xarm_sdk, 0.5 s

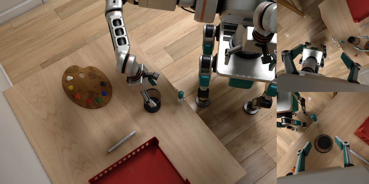R 512 -439 124, -5 40 -92, 99 13 0, 96. L 486 -93 408, 0 0 -100, 0 -100 0, 144. Camera 1193 -319 1442, -45 -12 -88, -19 98 -4
right.set_servo_cartesian([512.1, -438.6, 123.6, 179.8, -23.5, 97.3])
right.set_gripper_position(567)
left.set_servo_cartesian([486.3, -92.7, 408.4, 180.0, 0.0, 0.1])
left.set_gripper_position(850)

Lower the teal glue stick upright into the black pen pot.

right.set_servo_cartesian([483.3, -343.5, 167.9, 179.9, -13.5, 112.8])
right.set_gripper_position(360)
left.set_servo_cartesian([486.4, -92.5, 408.2, 180.0, 0.0, 0.1])
